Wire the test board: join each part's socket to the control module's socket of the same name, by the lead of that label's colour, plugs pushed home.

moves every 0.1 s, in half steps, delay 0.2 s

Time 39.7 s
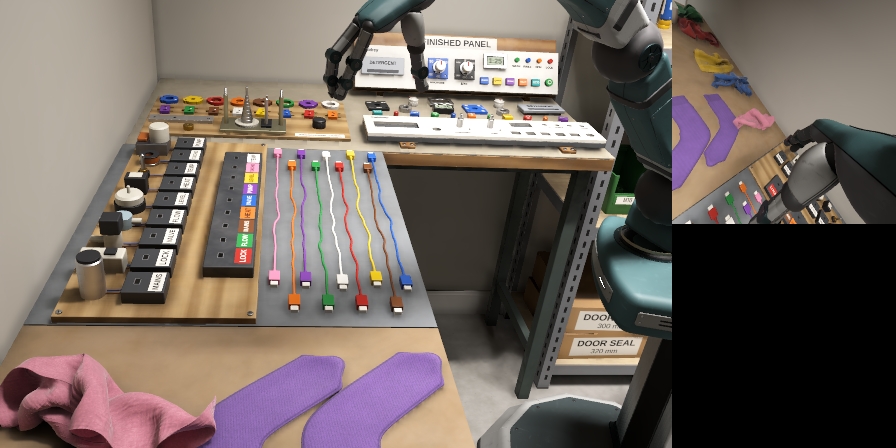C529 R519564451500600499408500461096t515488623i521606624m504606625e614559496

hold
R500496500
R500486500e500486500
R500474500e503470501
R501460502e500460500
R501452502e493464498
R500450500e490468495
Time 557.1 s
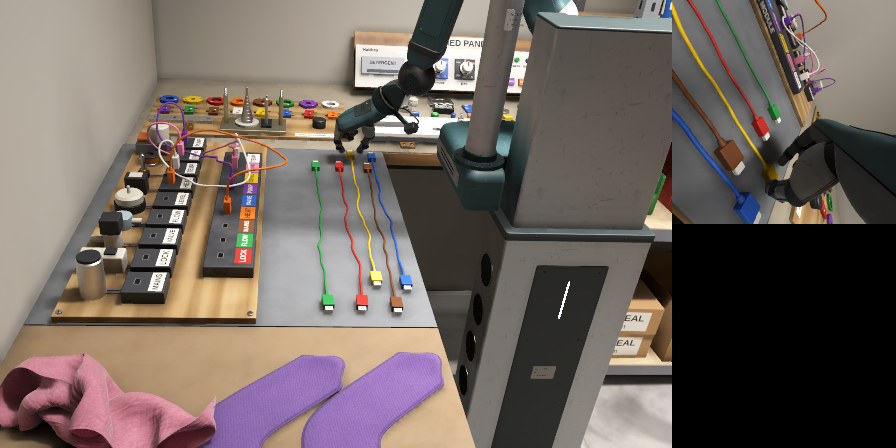C529 R519647595497590543400500493014t515527624i515567626m506544574e573514566

R500510500
hold
hold
R500502500t500506500i500495500
hold
Ri500494500
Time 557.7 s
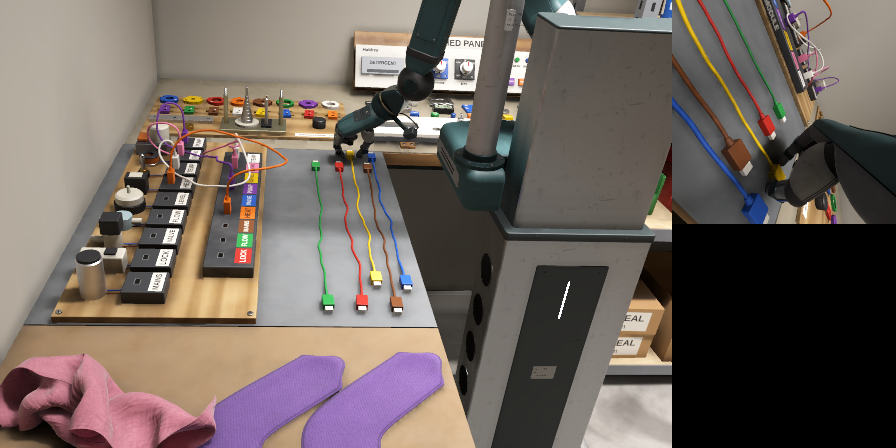C529 R519649595497590543400500493014t515527624i515567626m506544574e571516567

Rt501505500i501493500
Rt501505500i501492500
Rt501500500i501493499
Rt501505498i502491497
Rt501511496i502486495m500500497
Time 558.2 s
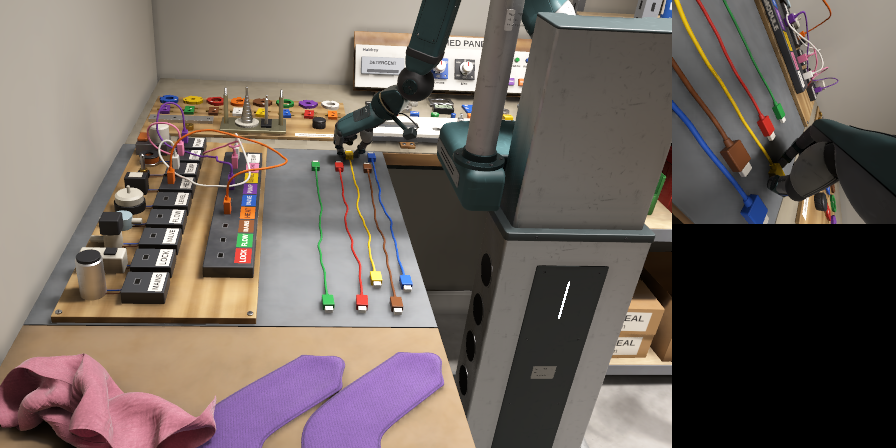C529 R518649595496590543400499493006t515533625i515563627m506544574e571516567

Rt501516495i503484494
Rm500500497
Ri503484494m500500497
Rm500500497
Rm500500497
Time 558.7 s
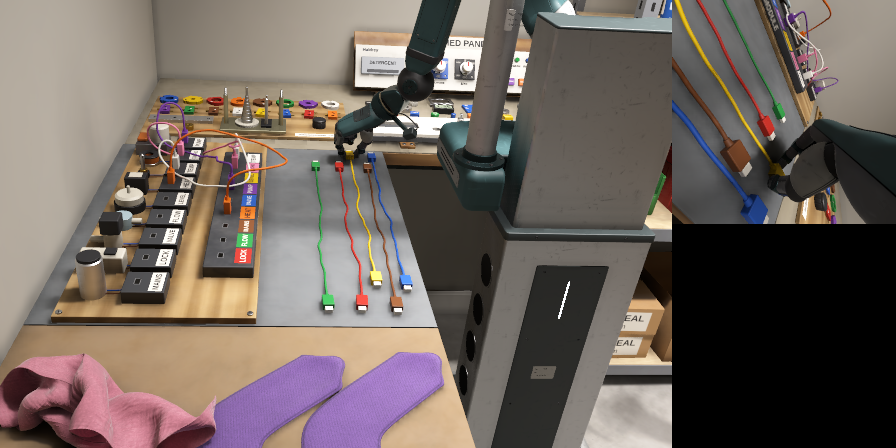C529 R518649595496590543400499493004t515533624i516561626m506544571e571516567

hold
R502496499t502515495m500500497
R502488499
R502472499t502513496i502487496m500500497
R499458498498502501500t501508498i501491498m500500497
R489450493489512510500t501507498i501492498
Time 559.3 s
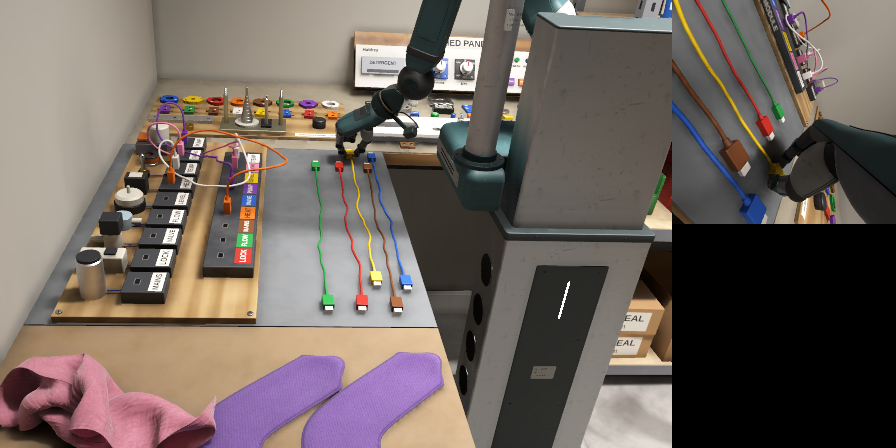C529 R518648595497590543400500493004t515533624i516560626m507544566e573515566

R480452486479522518500
R473462480473528525500m500500501
R470472477470532528500
R470478477466532530500t501509498i501490497
R470480477466530530500t501511497i501489496m500501500
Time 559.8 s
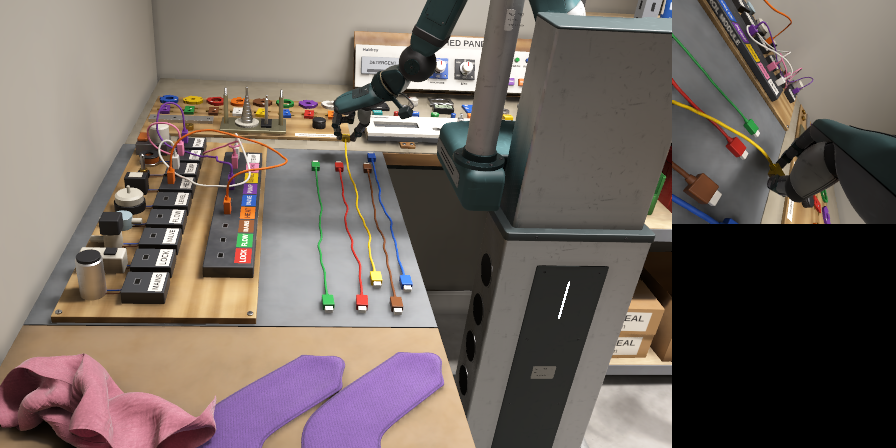C529 R515637592491594532401488508005t515533624i516561626m507544563e582510561

R470480477466528530500t502512496i502487496m500501499
R470480477464528528500t502514496i502487496
R470482477462528529500t502515495i502485495
R472482476462526529500t502515495
R472482476462524529500
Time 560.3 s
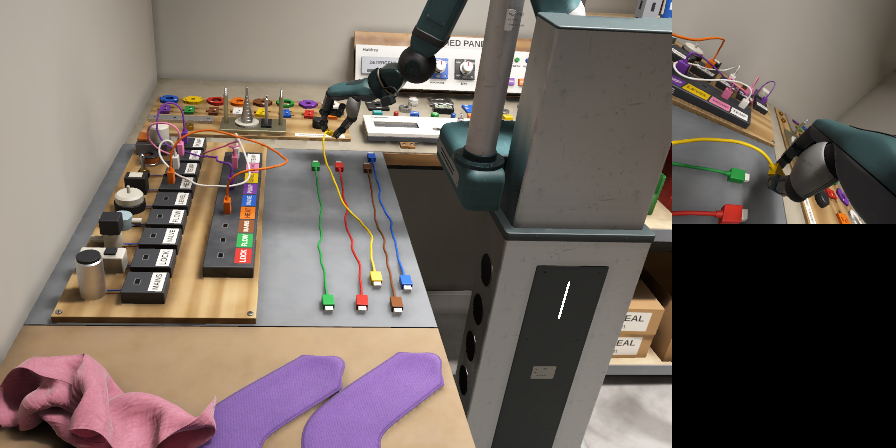C529 R506631585471595506414471542005t515533624i516561626m507545563e582509559

R472482476459522528500
R472484476459522528500
R472484476459520528500
R470484477457518529500
R470484477457518527500t501513496i502485495
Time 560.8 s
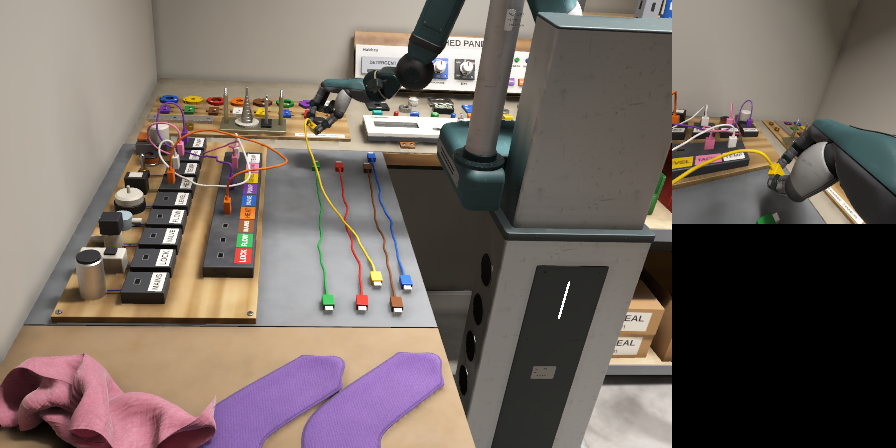C529 R496625577443580480436473572005t515533624i515561626m507545563e577511559

R472484476455516527500t501509498i502490497m500500499
R474486475457514527500t501507498i501492498m500499500
R475488479463510522500
R481490483469508515500m500500501
R490494491482504509500
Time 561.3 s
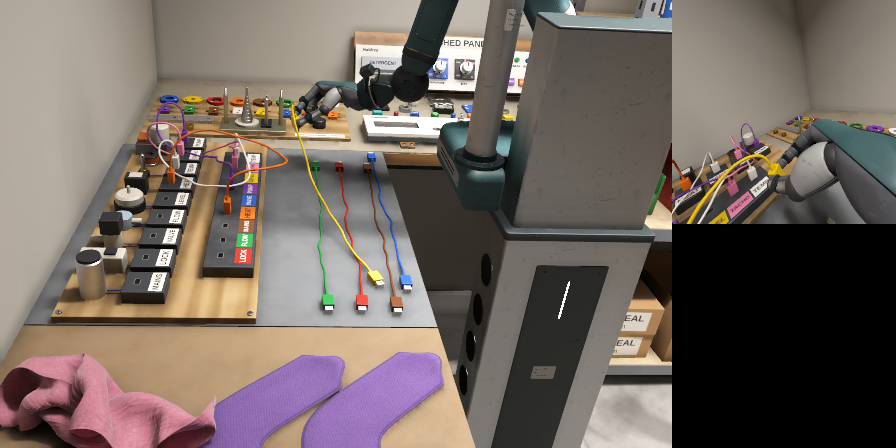C529 R489621571424554464452490587005t515533624i516561626m507545563e571514558

R497498497m500500501
hold
hold
hold
hold
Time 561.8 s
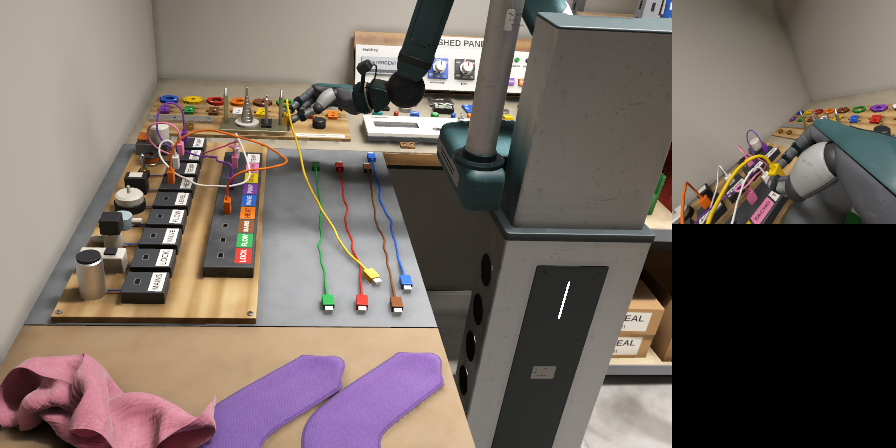C529 R486619568419543460455499590005t515533624i515561626m507545564e569515558

hold
hold
B499500500
B492500500
B480500500
B466500500
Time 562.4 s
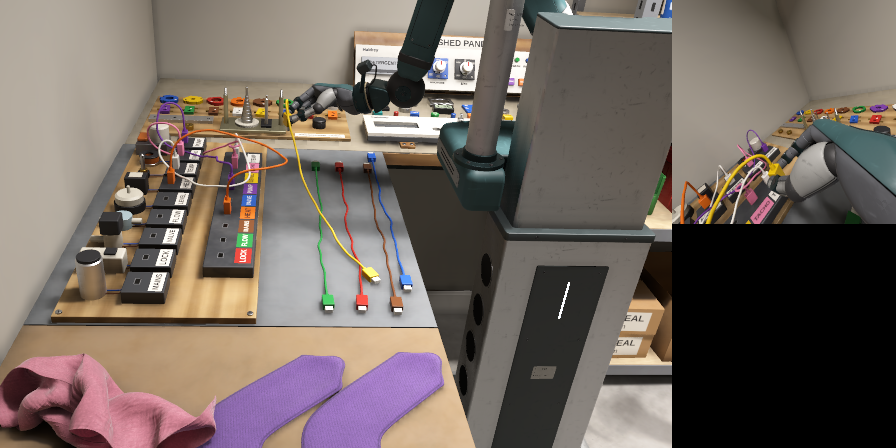C529 R486619568419543460455500590005t515533624i515561626m507545564e569515557

B454500500
B445500500
B439500500
B437500500
B439500500
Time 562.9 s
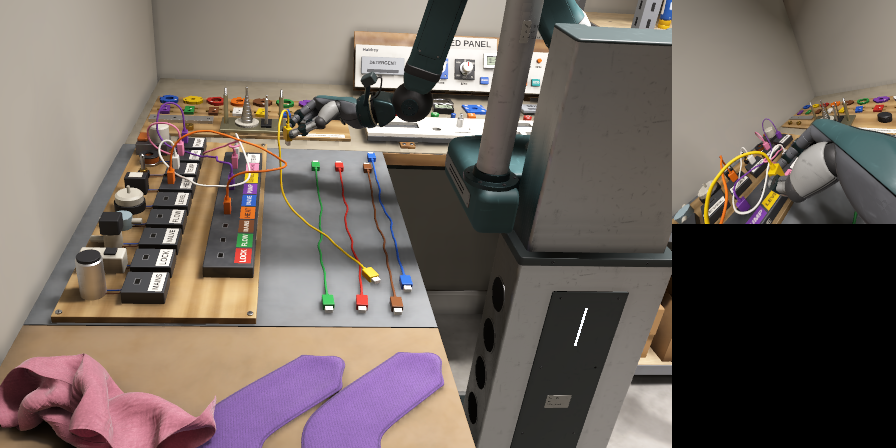C529 R487619546419543460455499589005t515533624i515561626m507545564e570515538

B444500500
B451500500
B461500500
B473500500
B487500500
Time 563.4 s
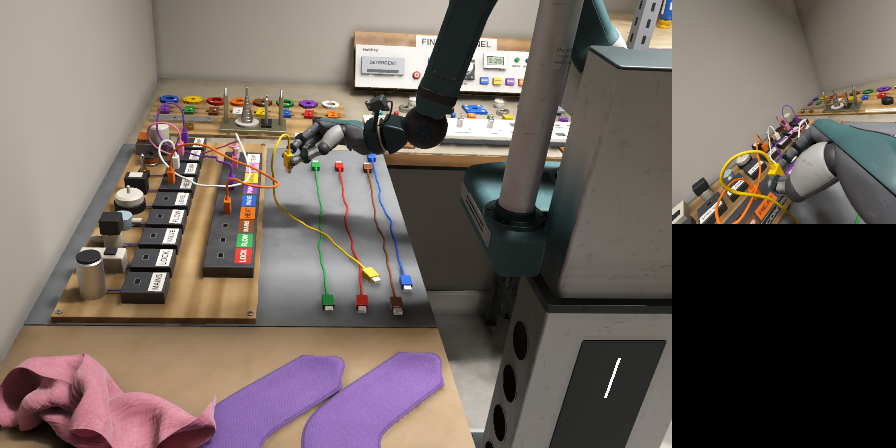C529 R489619515419543460455499590005t515533624i515561626m507545564e572515507

hold
hold
hold
hold
hold
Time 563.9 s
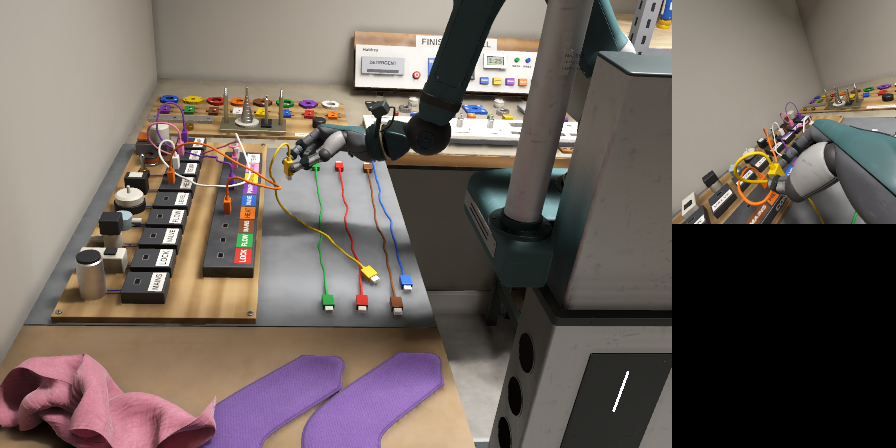C529 R490619511419543460455499590005t515533624i515561626m507545564e573515500

hold
hold
hold
hold
hold
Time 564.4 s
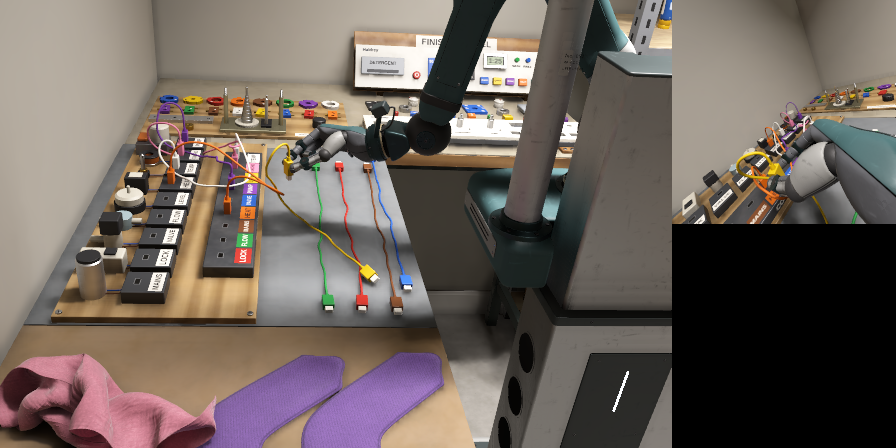C529 R490619510419543460455499590005t515533624i515561626m507545564e573515500

hold
hold
hold
R499500522500504500500
R498500548500510500500
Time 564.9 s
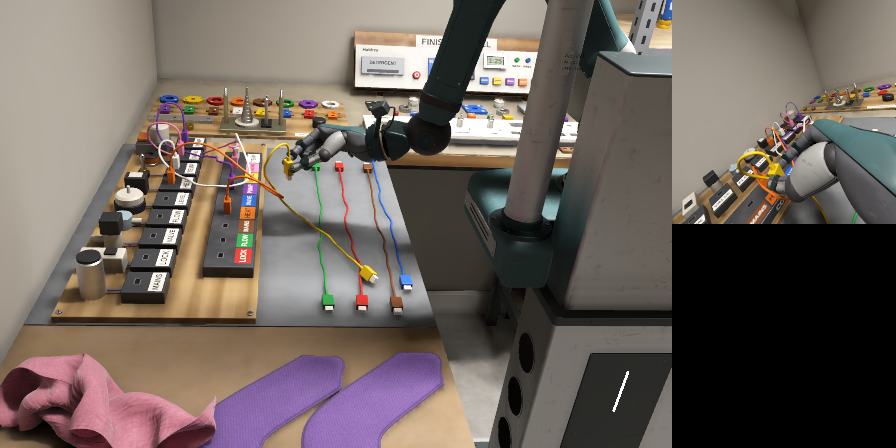C529 R490619510419543460455499590005t515533624i515561626m507545564e573515500

R496500576499516503500
R495500598499520503500
R495500608499522503500t500508498i501491497
R496500610501522502500t501510498i502489497
R496500610501522502500t501511497i502488496m500500499
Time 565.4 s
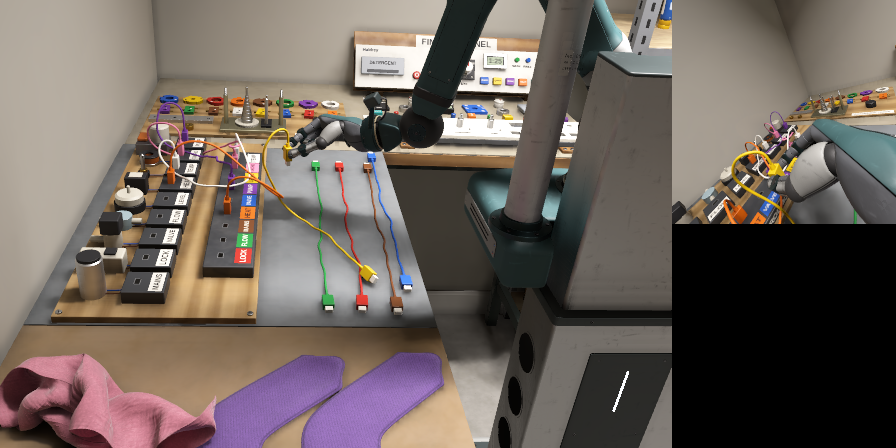C529 R488619531413542472469500595005t515533624i515561626m507545564e572517507

R496500610501520502500t501513496i502487496
R496500612501520502500t501514495i502486495
R498500610499520503500t502516495i503484495
R498500594499516503500
R502500574501512502500t502515495
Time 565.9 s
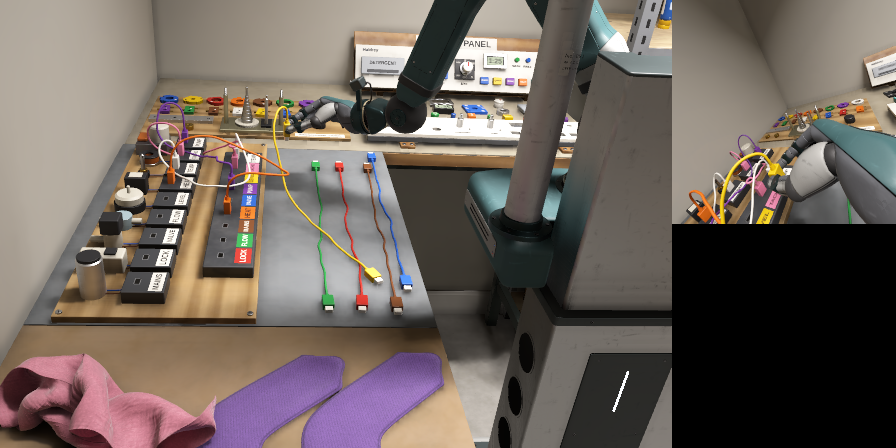C529 R486619560409540488487499599004t515533624i516560626m507545563e571521518

R503498544i502484494
Rt502510497i501489496
R501500504500502500500t501507498i500492497
Ri500493498
Rm500500501
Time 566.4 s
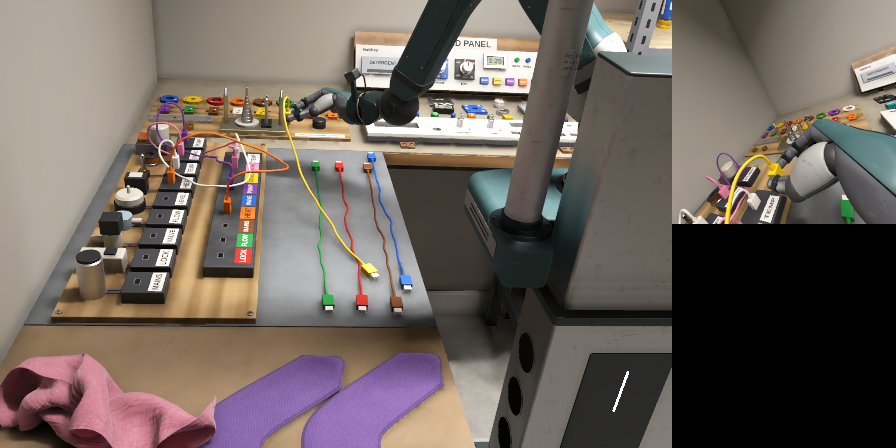C529 R486619570408539494492499600005t515533624i516560626m507544563e571523521

hold
R502498499
hold
hold
R500500500500500500500
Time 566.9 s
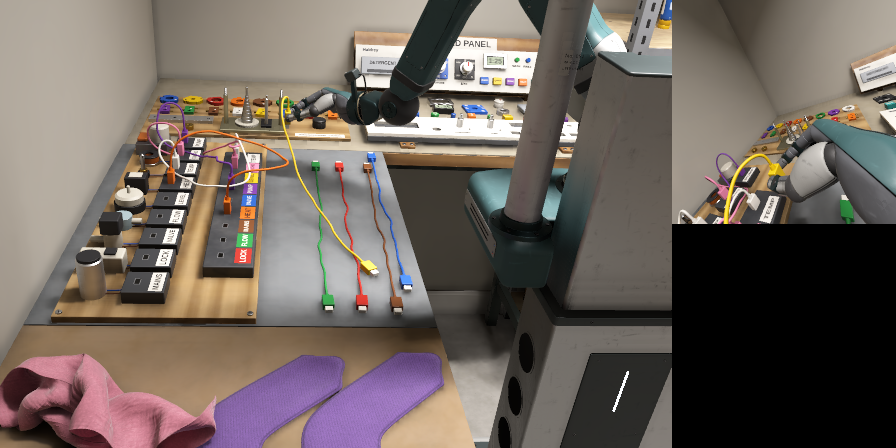C529 R486619570408539494493499600005t515533624i515561626m507544564e571523522

hold
hold
hold
hold
B498500500
B489500500
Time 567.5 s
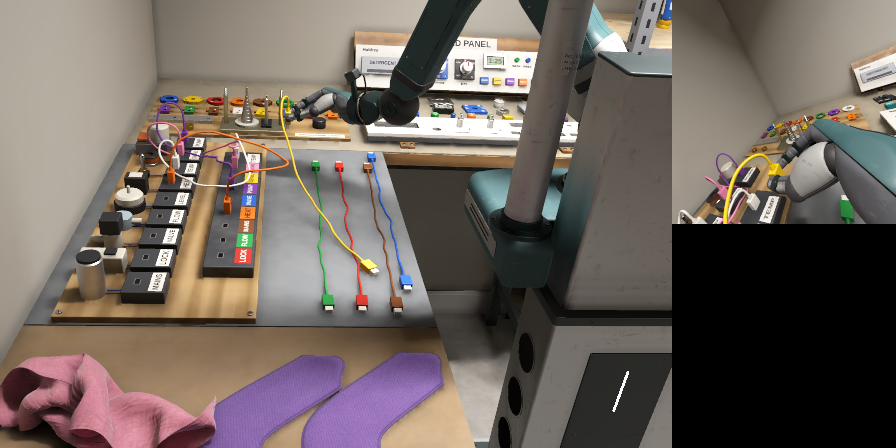C529 R486619570408539494493499600005t515533624i515561626m507544564e571523522

B475500500
B462500500
B452500499
B444500499
B439500499
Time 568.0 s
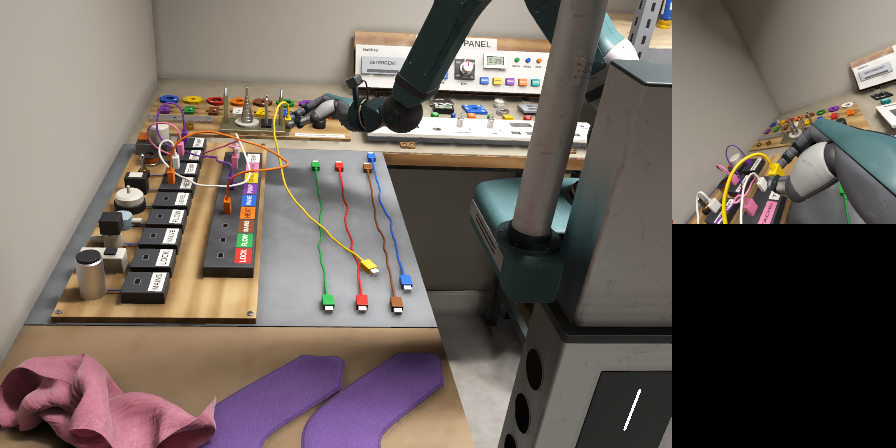C529 R487619558408539494493499600005t515533624i515561626m507544564e571523512

B438500499
B439500499
B445500499
B453500500
B464500500
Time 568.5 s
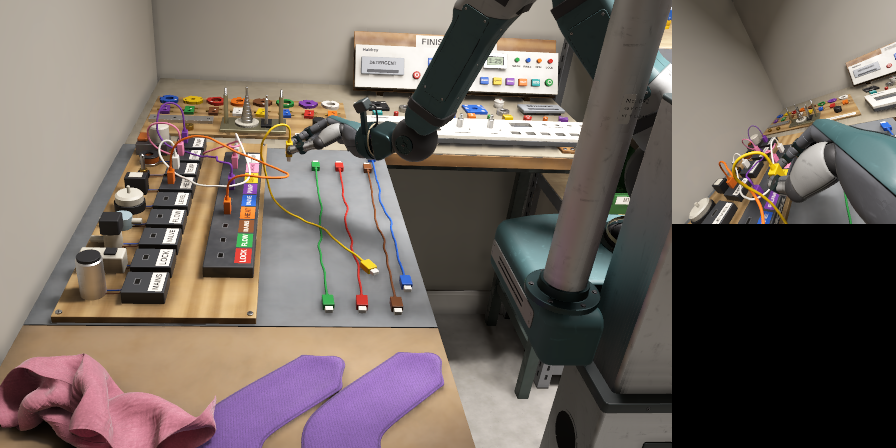C529 R489619526408539494493499600005t515533624i515561626m507544564e574523480

B476500500
B489500500
hold
hold
hold
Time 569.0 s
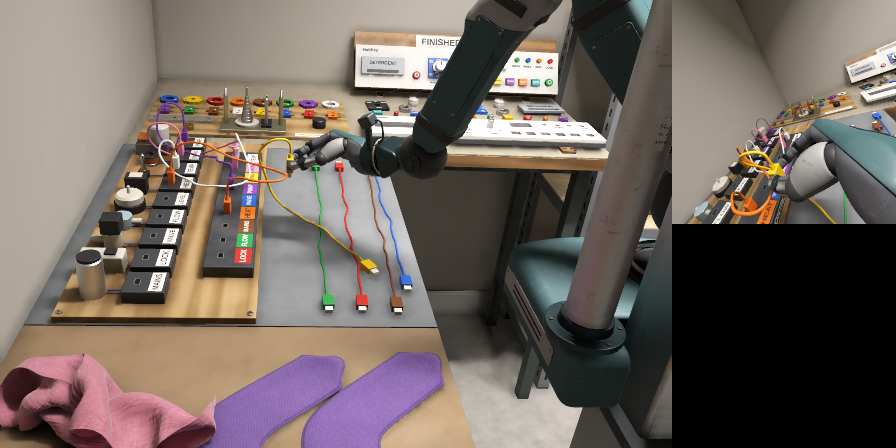C529 R490619512408539494493499600005t515533624i515561626m507544564e575523463

hold
hold
hold
R491502521500502500500
R480506544500504500500
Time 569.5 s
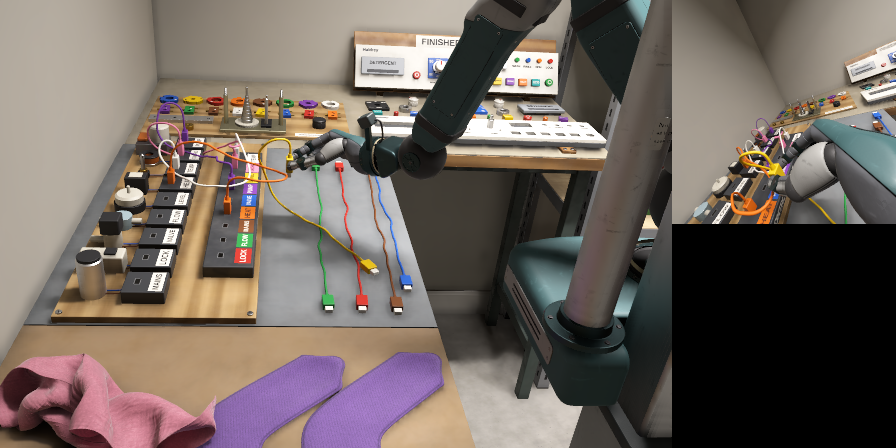C529 R490619513408539494493499600005t515533624i515561626m507544564e575523463

R467512572500506500500
R457516591500508500500
R454516600500508500500t501508498i501491498
R458516601500508500500t502510497i502489497
R466514587502508499500t502511497i502488496m500500499
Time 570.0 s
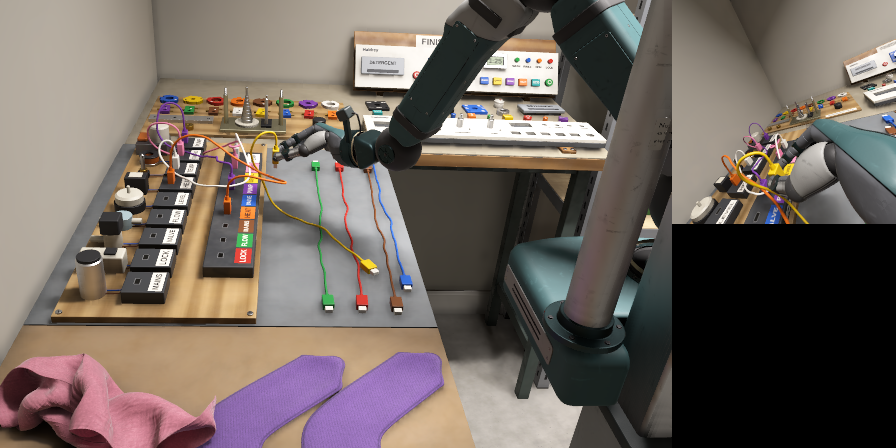C529 R480622531408539499499499600005t515533624i515561626m507544564e569532472

R474510569t502513496i502487495
R487504539500504500500t501514496i502486495
R499500515t502516495i503485495
Rt501514496i502487496m500501500
Rt501509498i501491498
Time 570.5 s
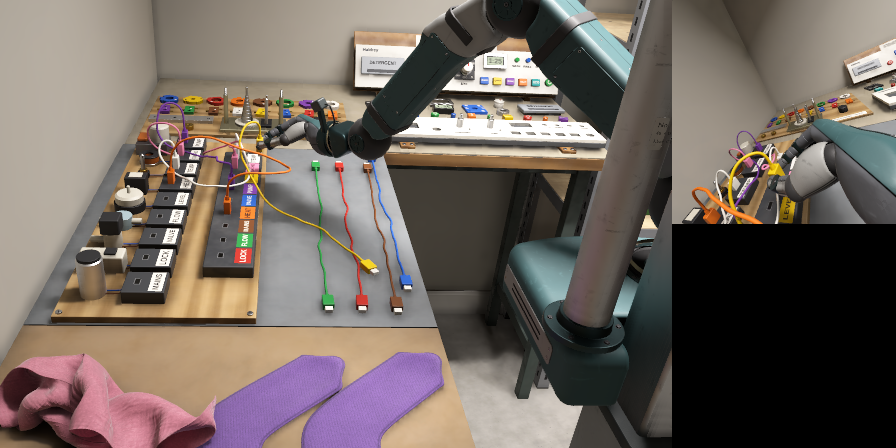C529 R474624546408540503503499600005t515533624i516560626m507544563e566540478

Rt501507498i501492498
Rm500500501
hold
hold
hold
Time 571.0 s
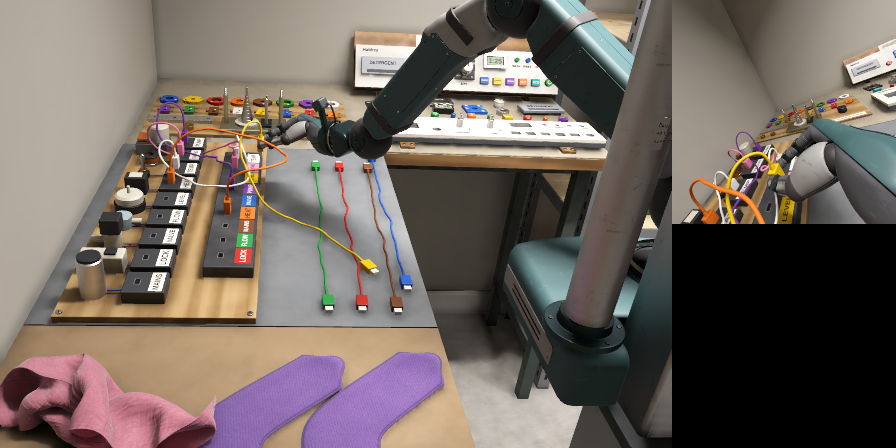C529 R475624546408540503503499600005t515533624i516561626m507545564e567540478

R489514500
R480528499503498501500
R470540498503496501500
R463544499
R465536498500496500500
R470524498
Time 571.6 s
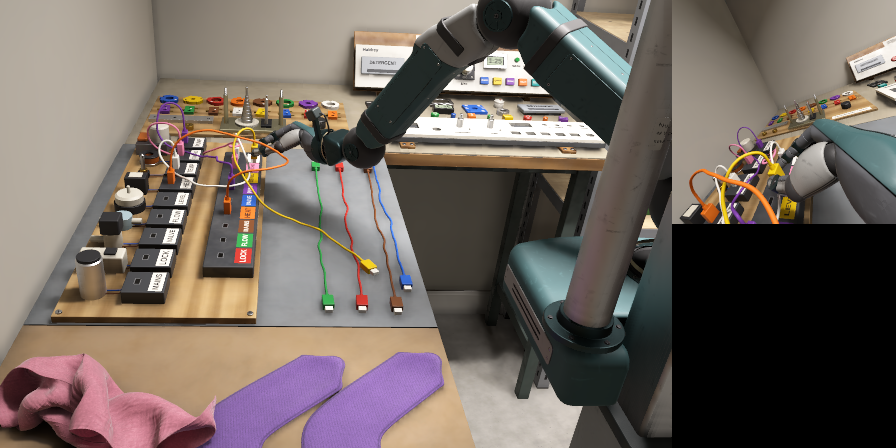C529 R469631546408539502501498600005t516533624i516561626m507545564e562548480

R476512498498498501500
R480504499
R485502499
R489500500500498500500
R494500500
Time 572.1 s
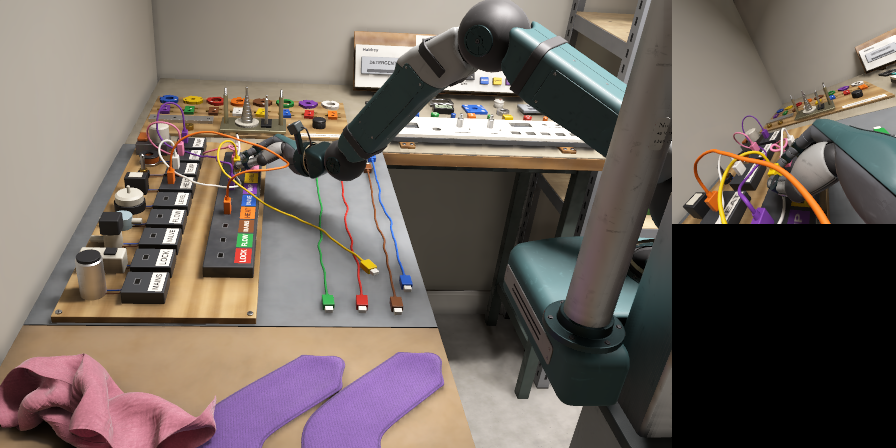C529 R463635545408539499499499600005t516533624i516561626m507545564e559553480

hold
hold
R500500500
R500498500
R500492500
R500484500
